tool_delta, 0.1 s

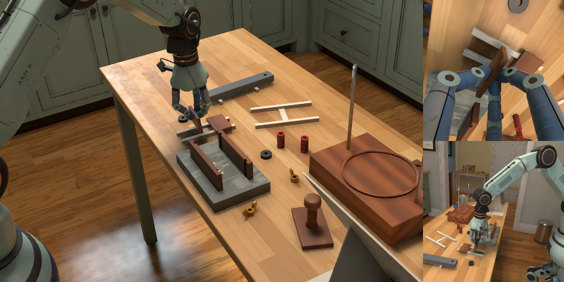R -98 709 1137, 4 100 2, 93 -5 37, 3, tips 0 -12 146, 5 6 144, -6 6 144. Base. Camera 779, -5 57 82, 100 8 0

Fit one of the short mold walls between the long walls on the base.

R496502458500497492506t500520489i481486484m518487485 B500500500
